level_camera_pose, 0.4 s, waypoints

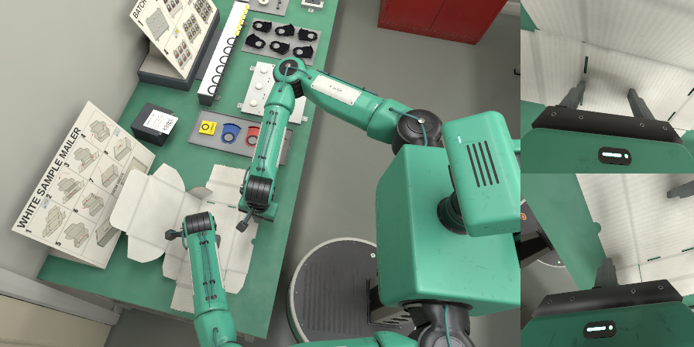R 17 1096 413, 0 100 -1, -94 1 34, 0. L -139 1129 324, 0 100 0, 16 0 99, 81. Base. Camera 1143, 2 88 47, 100 -2 0
R504774353500600499406501534000 L465782331500600500516500599081 B500500500

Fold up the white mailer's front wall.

R508783345500600499406501534000 L465785331501600500515500599081
